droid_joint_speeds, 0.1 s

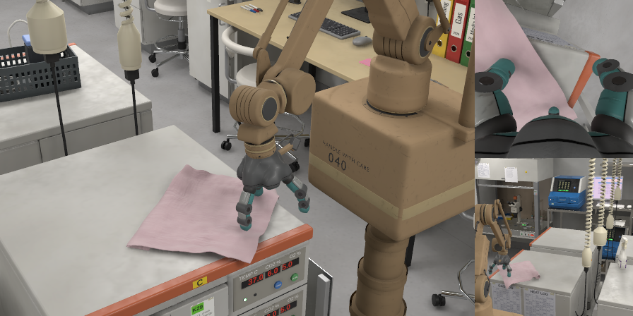R joints -15 43 137 7 94 -58, 565 177 1200, -10 10 -99, 29 96 7, 119, tips 0 -70 120, 60 35 120, -61 35 120. Torso joints 398. Camera 1254 1091 1957, -48 -72 -49, -83 56 0

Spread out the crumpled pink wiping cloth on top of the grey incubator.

[0.00, 0.06, 0.06, 0.00, 0.00, 0.00, 0.10, 0.000, 0.000, 0.000, 0.000, 0.000, 0.000, 0.000, 0.000, 0.000, 0.000]
